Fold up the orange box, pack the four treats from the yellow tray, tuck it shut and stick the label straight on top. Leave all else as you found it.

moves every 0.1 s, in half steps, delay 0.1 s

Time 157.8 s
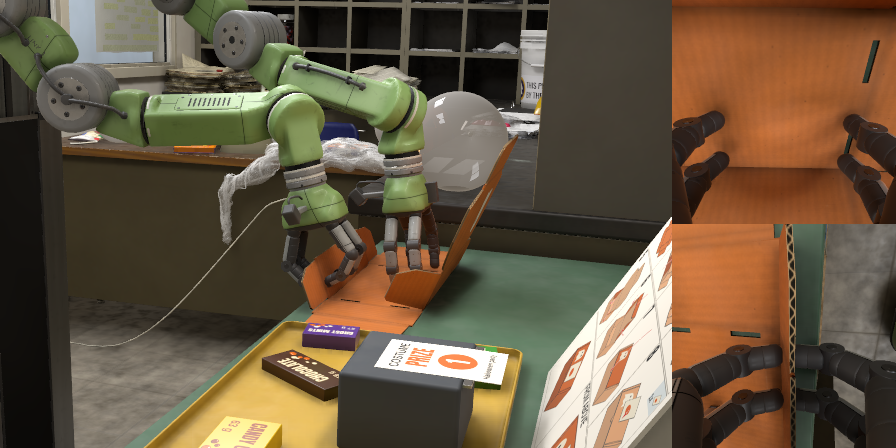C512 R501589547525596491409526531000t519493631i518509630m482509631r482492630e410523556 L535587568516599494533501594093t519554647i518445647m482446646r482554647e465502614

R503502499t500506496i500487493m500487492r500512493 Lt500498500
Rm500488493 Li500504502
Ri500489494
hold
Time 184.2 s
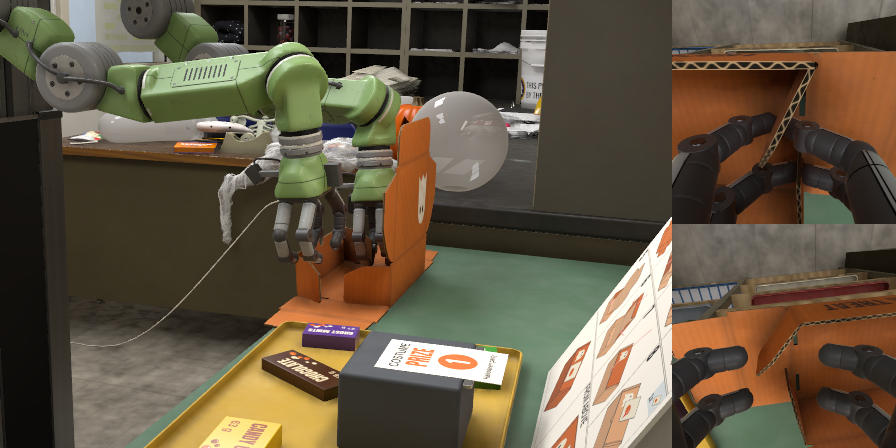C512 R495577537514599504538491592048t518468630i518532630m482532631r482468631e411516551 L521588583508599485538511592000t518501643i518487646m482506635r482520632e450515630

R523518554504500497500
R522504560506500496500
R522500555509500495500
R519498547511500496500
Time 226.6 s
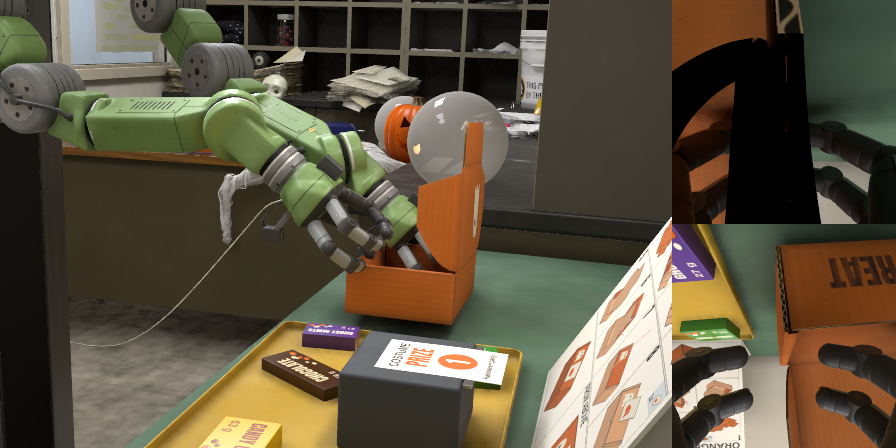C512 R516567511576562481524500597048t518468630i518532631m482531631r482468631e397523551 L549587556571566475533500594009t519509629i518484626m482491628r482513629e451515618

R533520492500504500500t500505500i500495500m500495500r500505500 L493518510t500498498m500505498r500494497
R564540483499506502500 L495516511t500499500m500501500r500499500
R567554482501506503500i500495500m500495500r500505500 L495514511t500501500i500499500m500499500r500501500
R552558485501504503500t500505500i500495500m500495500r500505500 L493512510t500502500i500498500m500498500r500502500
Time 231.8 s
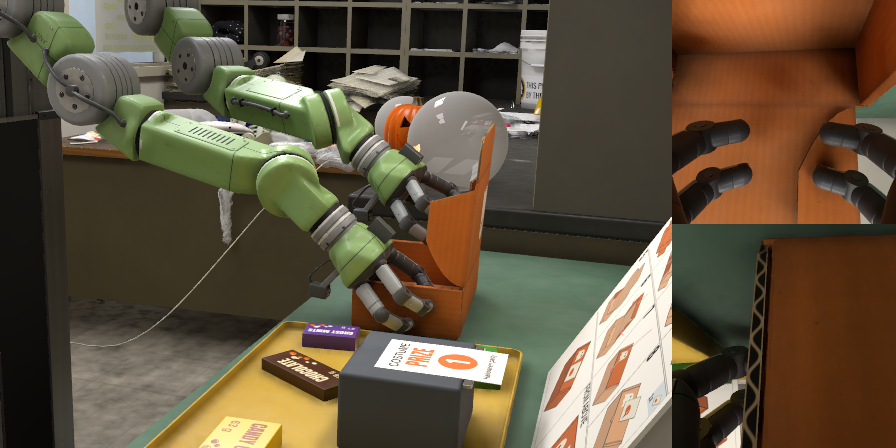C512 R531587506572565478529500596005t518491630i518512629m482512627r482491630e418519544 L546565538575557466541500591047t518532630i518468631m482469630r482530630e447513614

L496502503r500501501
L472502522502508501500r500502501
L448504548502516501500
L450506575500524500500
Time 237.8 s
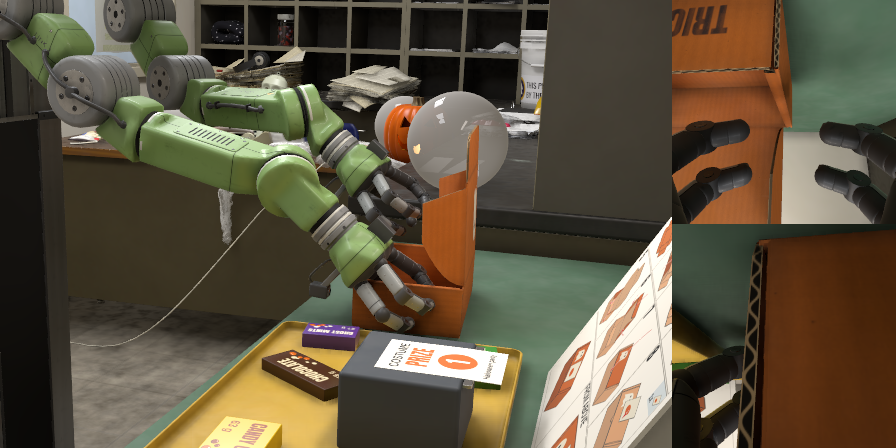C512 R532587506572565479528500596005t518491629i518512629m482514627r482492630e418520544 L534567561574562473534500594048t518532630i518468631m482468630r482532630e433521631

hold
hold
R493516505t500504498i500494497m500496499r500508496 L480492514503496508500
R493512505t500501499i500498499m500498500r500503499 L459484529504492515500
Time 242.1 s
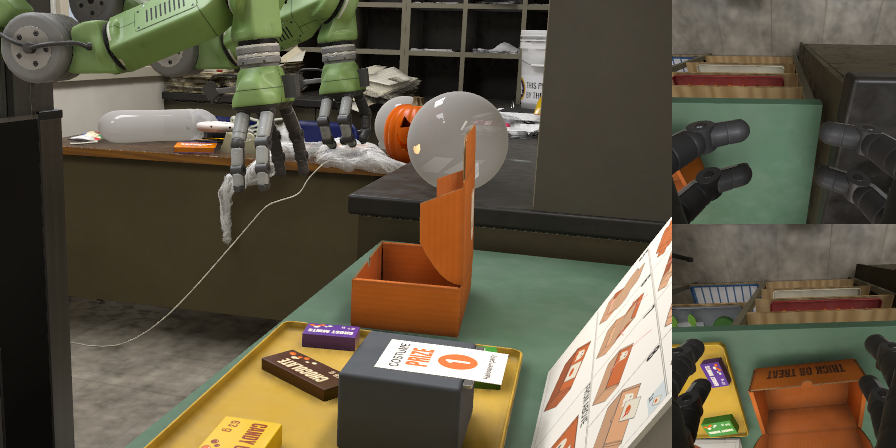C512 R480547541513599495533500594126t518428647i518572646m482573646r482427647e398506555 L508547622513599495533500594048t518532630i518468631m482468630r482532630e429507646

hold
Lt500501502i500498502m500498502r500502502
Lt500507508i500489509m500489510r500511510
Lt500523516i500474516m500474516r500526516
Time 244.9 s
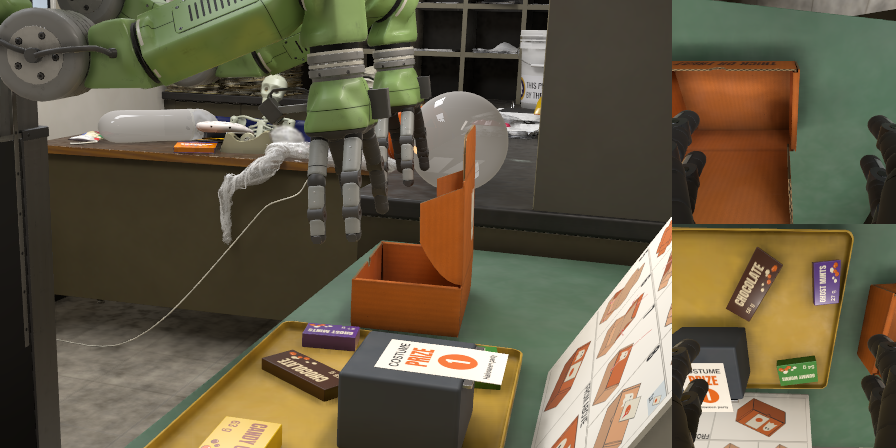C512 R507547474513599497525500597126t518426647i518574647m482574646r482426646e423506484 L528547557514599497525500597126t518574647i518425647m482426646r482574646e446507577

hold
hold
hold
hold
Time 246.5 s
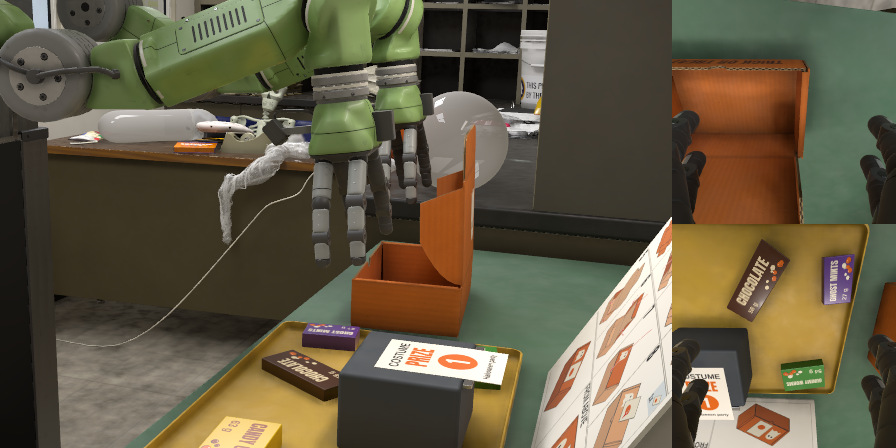C512 R508554472513599496525500597126t518426647i518574647m482574646r482426646e425511480 L529554556514599496525500597126t518574647i518425647m482426646r482574646e448512573

R497532501e503538499 L497532501e503538499
R498516499e503522499 L497516501e503522499
hold
hold
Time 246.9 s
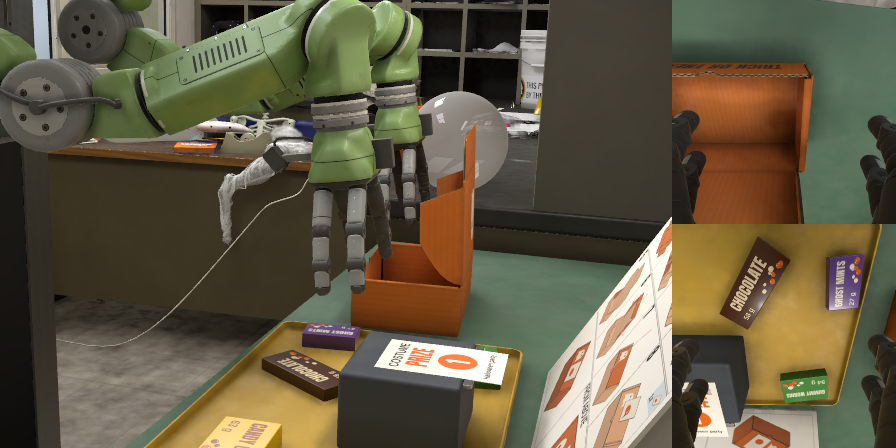C512 R508560472513599496525500597126t518426647i518574647m482574646r482426646e425519480 L529560556514599496525500597126t518574647i518425647m482426646r482574646e448520573

L498500499
R497500501
Rt500502500i500499500m500498500r500502500 Lt500499500i500502500m500501500r500498500
R488500483502518501500t500507500i500493500m500493500r500508500 L501496516t500493500i500507500m500507500r500493500
R478498458503542504500t500512500i500488500m500488500r500513500 L502488537499500497500t500488500i500512500m500512500r500488500
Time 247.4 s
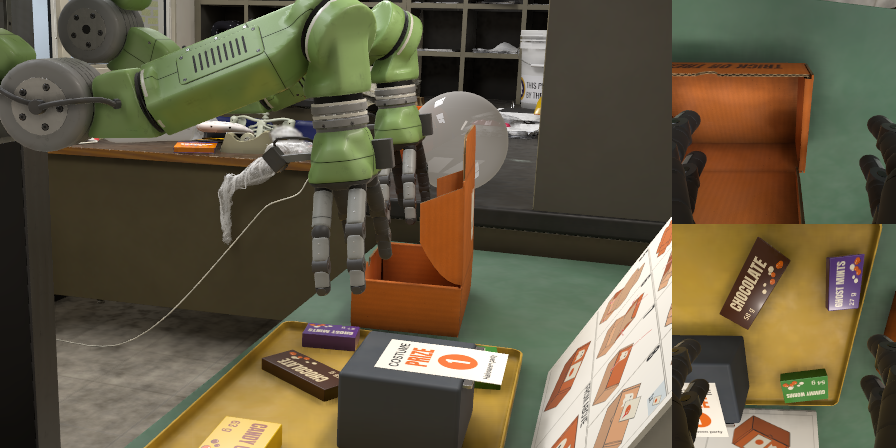C512 R507560472513599496527500596126t518428647i518573647m482572647r482428646e425519480 L529560556514599496525500597126t518573647i518427647m482427647r482573647e448520573

R472498444503556504500t500511500i500489500m500488500r500512500 L504484546t500489500i500511500m500512500r500488500
R470498443503560504500t500508500i500490499m500488500r500512500 L505484549499498497500t500491500i500511500m500511500r500489500
R472500444503560504500t500506500i500491499m500495500r500505500 L507482550t500494500i500511500m500511500r500489500
R472498444503558504500t500505500i500496500m500495500r500505500 L506482547501498498500t500496500i500511500m500511500r500488500
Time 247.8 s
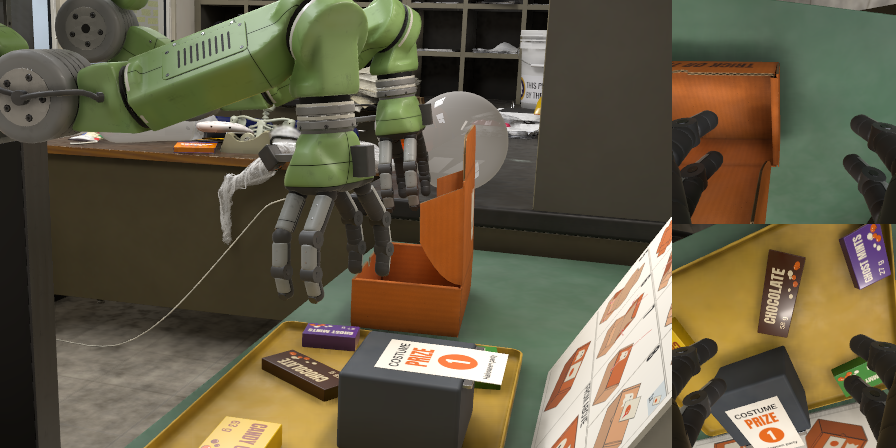C512 R501560460508599494564499577101t518441647i518558647m482557647r482443647e423517478 L530557567515599496524501597101t518559647i518442647m482442647r482558647e448520575

R473498442505558504500t500502500i500499500m500498500r500502500e502498487 L506484547502498496500t500495500i500511500m500511500r500489500
R471500441505558504500t500504501i500484500m500483500r500517500e504500487 L505484549t500493500i500511500m500511500r500488500
R467502435503558504500t500499500i500498500m500498500r500501500e500496487 L505484549499500497500t500492500i500511500m500512500r500488500
R463504426504558502500t500502500i500496500m500497500r500503500e499498484 L507482550499500497500t500491500i500512500m500512500r500489500
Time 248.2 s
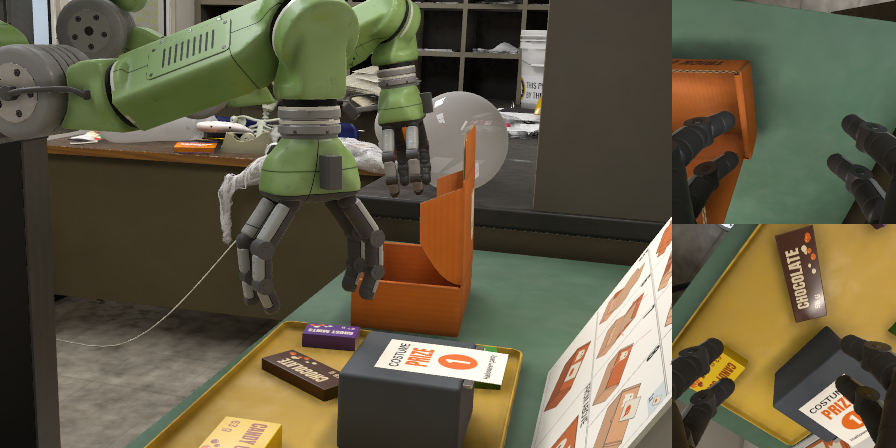C512 R495560447503600495591499541087t518446647i518548647m482548647r482453647e423515475 L532553577517598496524500597080t518551647i518455647m482456647r482544647e449519577

R459510420504558502500t500501499i500506500m500507500r500493500e501506480 L505484549501498498500t500491500i500505500m500505500r500495500
R457510414504558502500e503504477 L505482549501498498500t500491500i500505500m500505500r500496500
R457512414504558502500e503500475 L505482549500498496500t500492500
R459510415503558499500e504498473 L506484547t500497499i500508499m500508499r500492499
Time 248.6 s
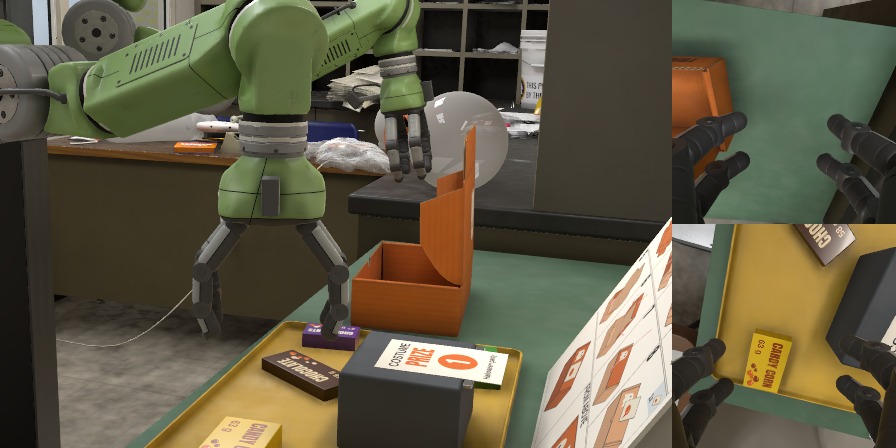C512 R486562429500600499600500497089t518447647i518552647m482553647r482448647e422516471 L534550588519598495523500597060t518540647i518464647m482464647r482536647e451517580

R469506440503540499500 L504490533t500499500i500501500m500501500r500499500
R486502478500516500500 L500496513t500498500i500502500m500502500r500498500
R496500498 Lt500497500i500498500m500497500r500503500
Lt500497500
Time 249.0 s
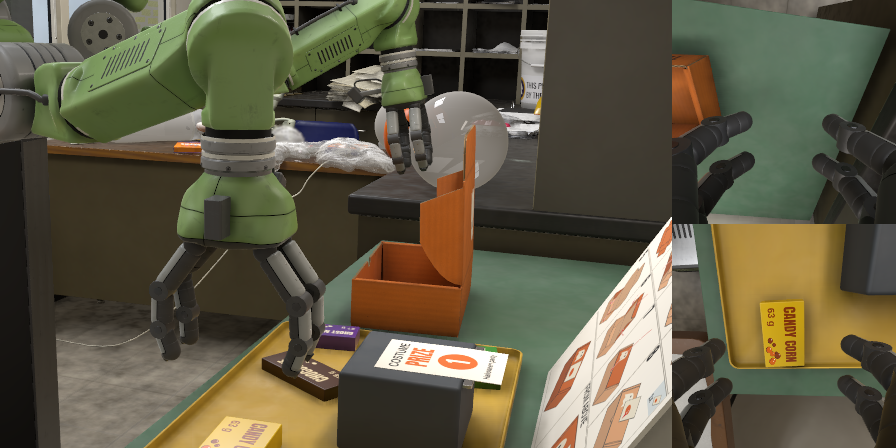C512 R481564419500600501596500473090t518447647i518553647m482553647r482447647e423515467 L535548594520598495523500597053t518537647i518467647m482468647r482532647e453517582

hold
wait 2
R497498501
hold
L497498501
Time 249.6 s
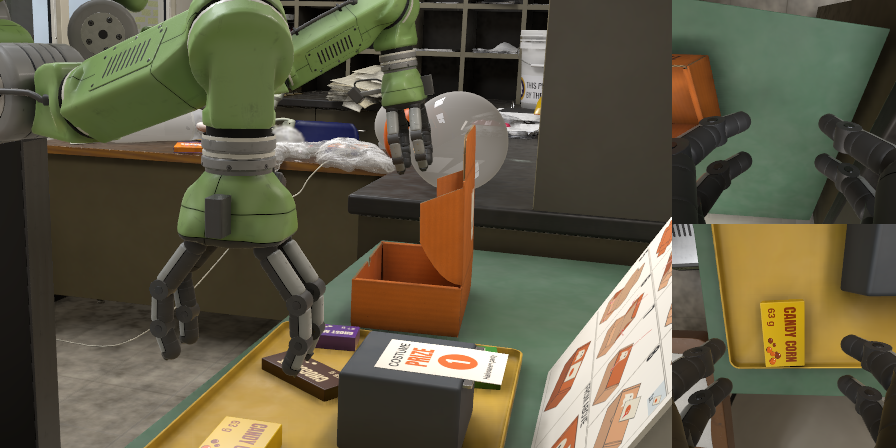C512 R481564419500600500596500473090t518447647i518553647m482553647r482447647e423515467 L535548594520598495523500597052t518534647i518466647m482465646r482535646e453517582

hold
hold
R498530495500498500500t500507500i500497500m500497500r500503500
R498560490500496500500t500508500i500496500m500496500r500504500
R499568493i500496500m500496500r500504500
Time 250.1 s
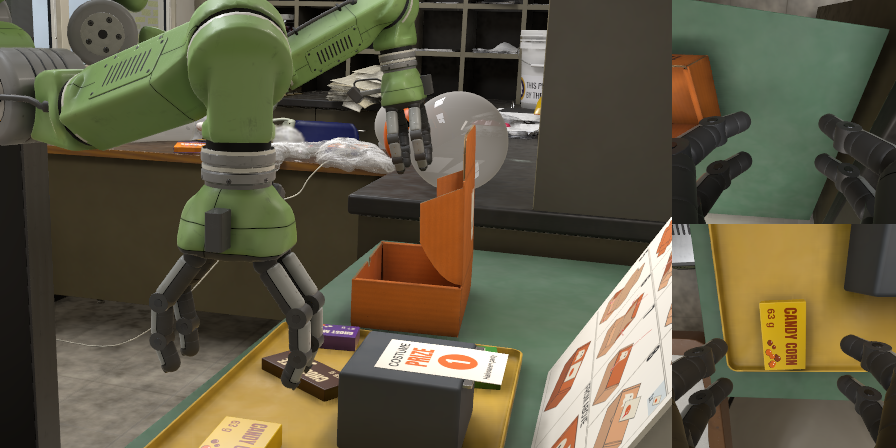C512 R481568418500600500597500474085t518451647i518552647m482552647r482448647e423516467 L535548594520598495522500597052t518534647i518466647m482465646r482535646e453517582

R499564497t500501500i500496500m500496500r500504500
R498548499i500496500m500496500r500504500
R497530501t501500500i500496500m500496500r500505500
R497520501t500502500i500495500m500496500r500505500
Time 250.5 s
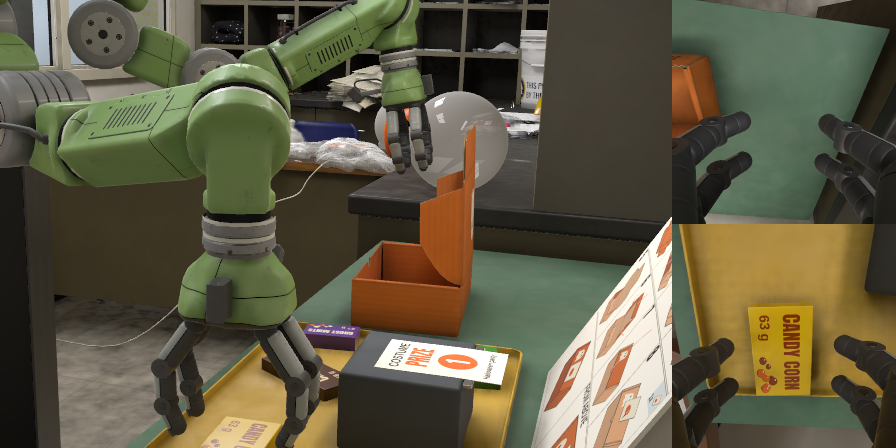C512 R481581418500600500597500475077t518454647i518547647m482547647r482453647e423522467 L535548594520598495523500597052t518534647i518466647m482465646r482535646e453517582

R497516501i500495500m500495500r500505500
R498514499t500503500i500495500m500495500r500505500
R500514500t500503500i500495500m500495500r500505500
R500512500t500505500i500495500m500495500r500505500
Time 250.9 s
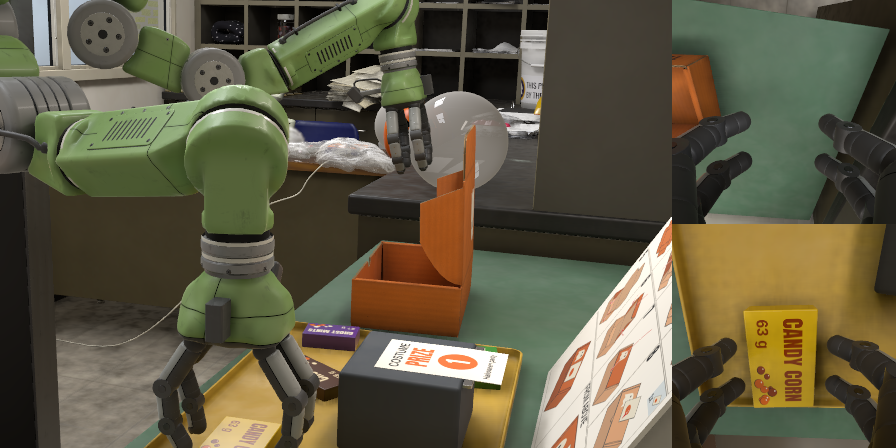C512 R481585418500600500597500475069t519456647i518541647m482542647r482459647e422523467 L535548594520598495522500597052t518534647i518466647m482465646r482535646e453517582

R497510501t500505500i500495500m500495500r500505500
R497506501t500505500i500495500m500495500r500505500
Rt500505500i500495500m500495500r500505500
Rt500505500i500495500m500495500r500505500
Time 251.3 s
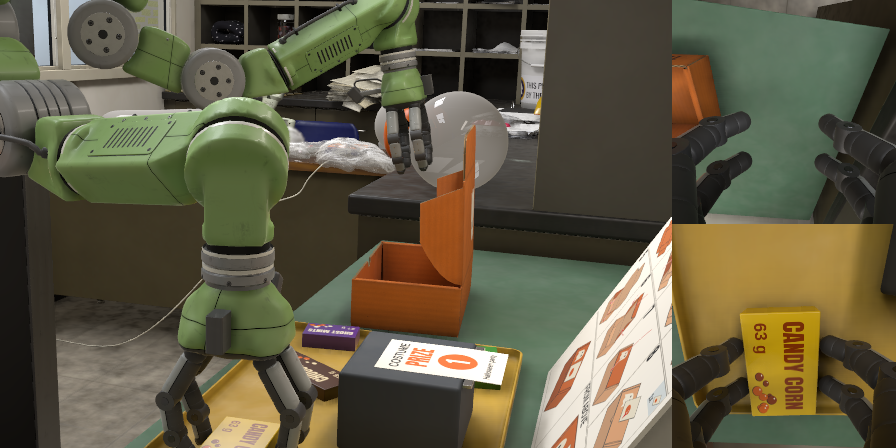C512 R481587418500600500597500475057t519462647i518536647m482536647r482464647e422524467 L535548594520598495523500597052t518534647i518466647m482465646r482535646e453517582

R497496501t500505500i500495500m500495500r500505500
R497480501t500501500i500500499m500499500r500500499
R500458500t500504499i500493498m500493498r500507498
R500440500t500509498i500486497m500486497r500514497
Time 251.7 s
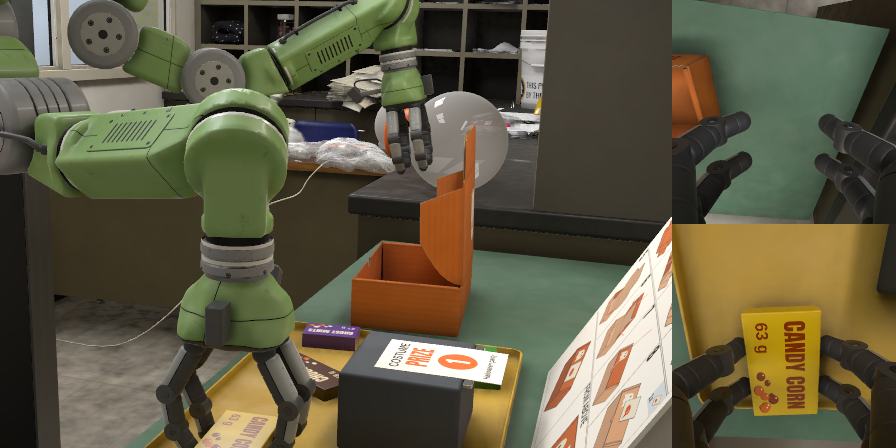C512 R481584418500600500597500475053t519465647i518534647m482535647r482466647e422524467 L535548594520598495523500597052t518534647i518466647m482465646r482535646e453517582

R497428501t500512498i500481496m500482496r500519496
R497416501
R500414500i500483496
R498444499t500511497
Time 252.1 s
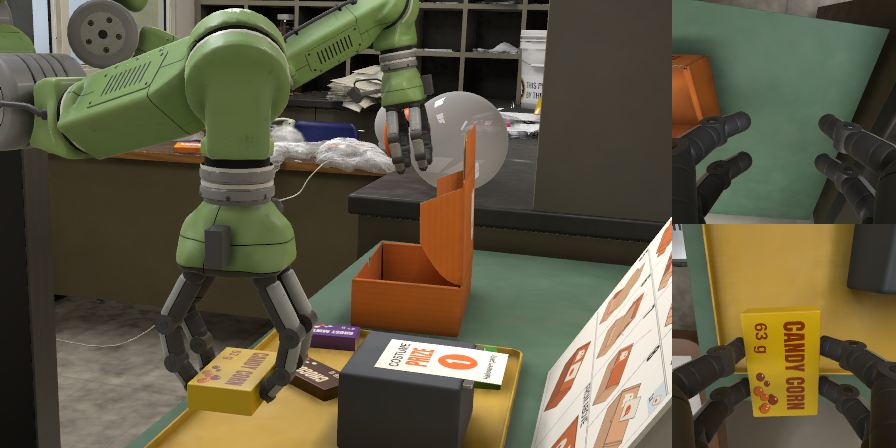C512 R481567418500600499597499475050t519466647i518532646m482533646r482467646e423518467 L535548594520598495522500597052t518534647i518466647m482465646r482535646e453517582

hold
hold
R500498500
R501498507500496500500
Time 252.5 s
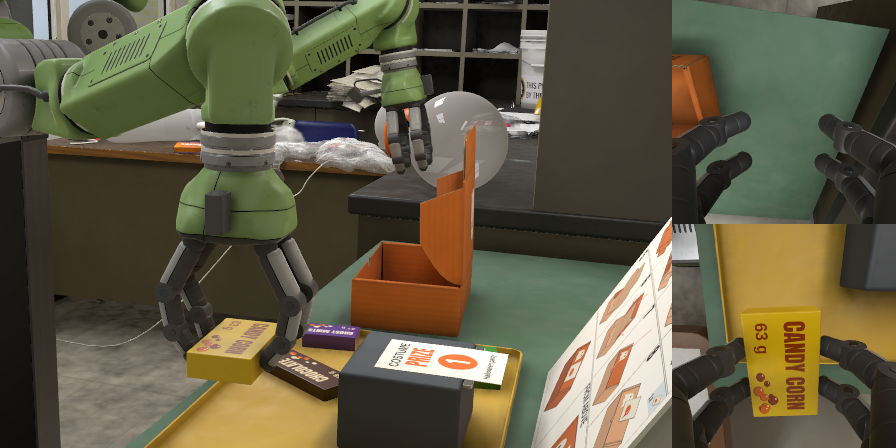C512 R481563417500600500597500475050t519466646i518532646m482533646r482467646e423514466 L535548594520598495523500597052t518534647i518466647m482465646r482535646e453517582

R512498544500478500500
R527496582500458500500e493512528 Le500498500
R532496598500450500500
R533498601502448501500
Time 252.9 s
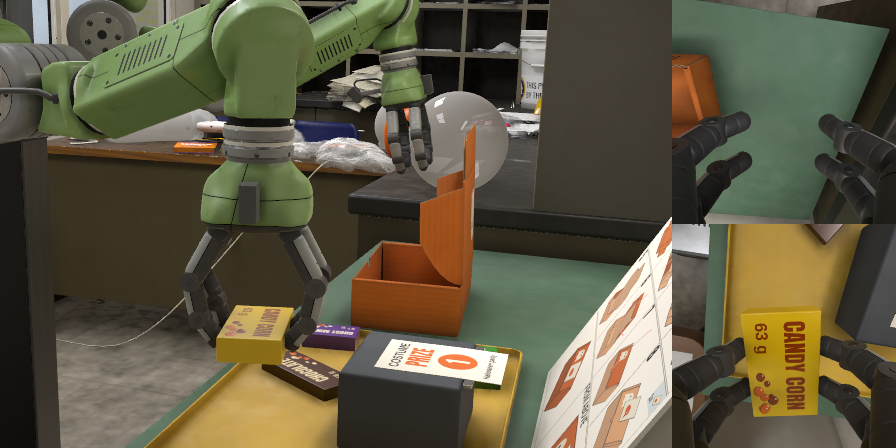C512 R486562429500600499600500496050t519466646i518532646m482533646r482467646e422515470 L535548594520598495522500597052t518534647i518466647m482465646r482535646e453516581

R534498599502448501500
R532498598502448501500
R531498600503448499500
R533498601503448499500
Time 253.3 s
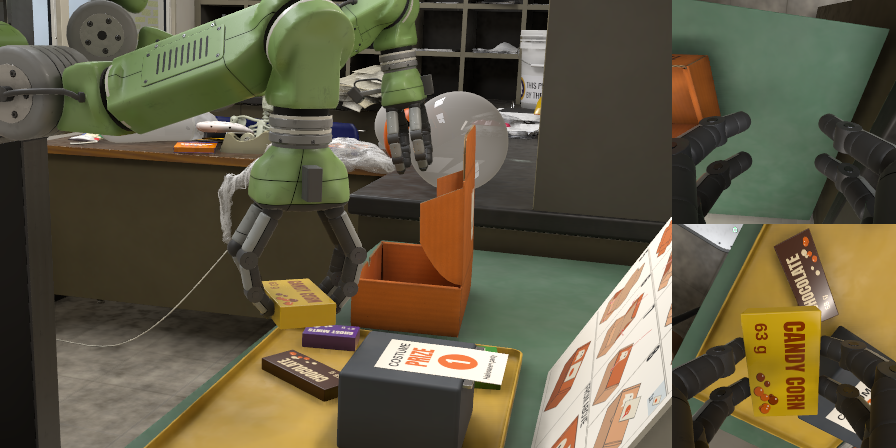C512 R493562451499600499594501535050t519466646i518532646m482533646r482467646e422516475 L535548594520598495523500597052t518534647i518466647m482465646r482535646e453516581

R533500601503448499500
R532502598503448499500
R532502598500448500500
R534500599501448498500
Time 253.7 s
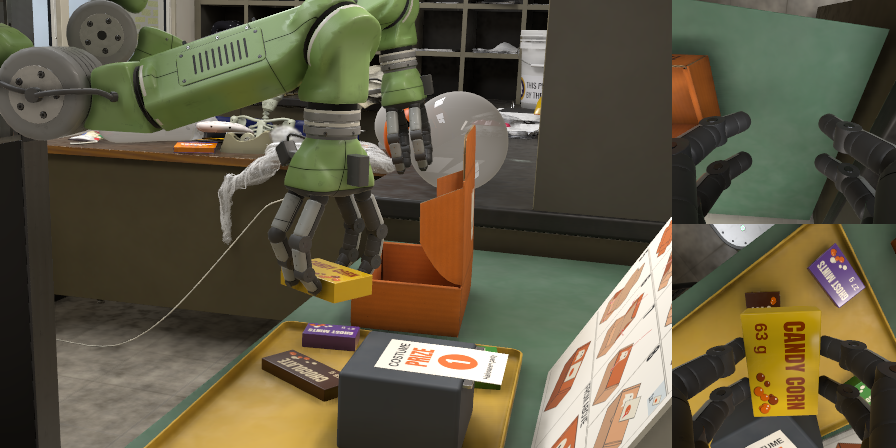C512 R501562473500600499573501568050t519466646i518532646m482533646r482467646e425516479 L535548594520598495522500597052t518534647i518466647m482465646r482535646e453516581

R534500599503448499500
R532500598503450499500
R532500598503458499500
R529502599503470499500
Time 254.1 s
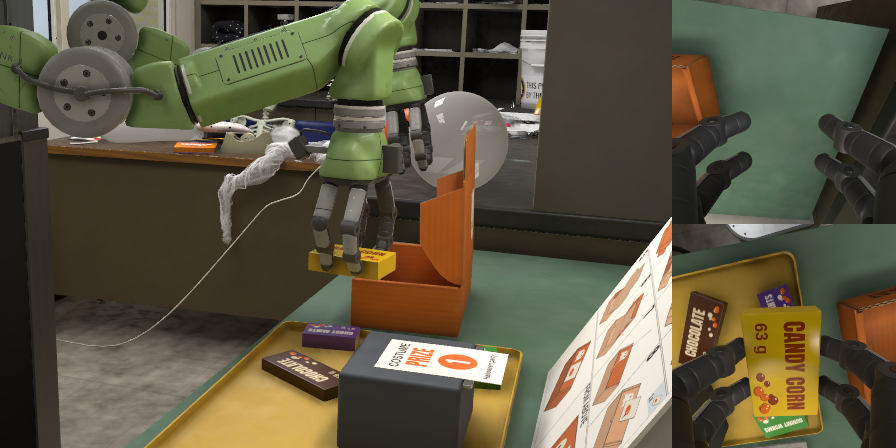C512 R509563495500600499542501591050t519466646i518532646m482533646r482467646e433516484 L535548594520598495522500597052t518534647i518466647m482465646r482535646e453516581

R529502599501476498500
R530502597501480498500
R536506594503486499500
R543510590505492498500
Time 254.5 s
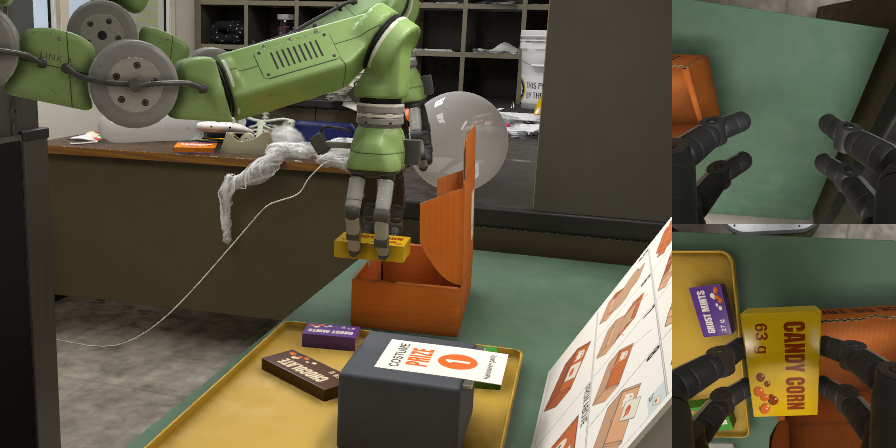C512 R516564517499600499525501597050t519466646i518532646m482533646r482467646e443514492 L535548594520598495522500597052t518534647i518466647m482465646r482535646e453516581

R549514586
R552518581506500496500
R544528564506500496500
R532542545506500496500
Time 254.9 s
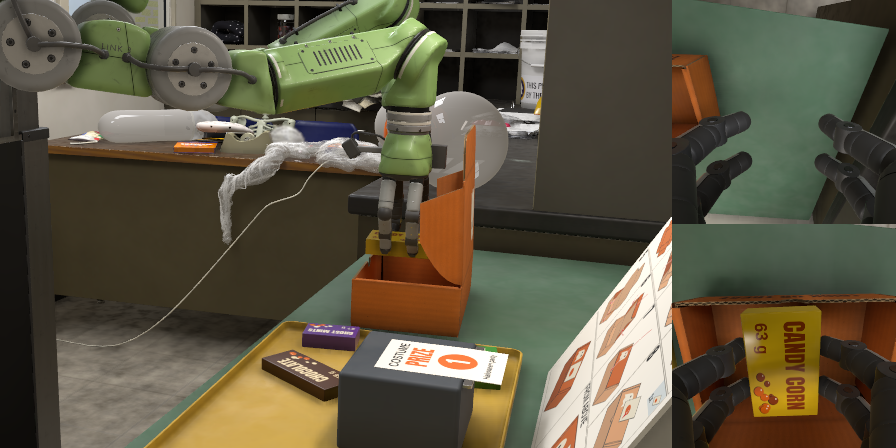C512 R527568536499600502522498597050t519466646i518532646m482533646r482467646e455509502 L535548594520598495522500597052t518534647i518466647m482465646r482535646e453516581

R518556527509502495500
R511562514
R505554512
R505538518504500497500
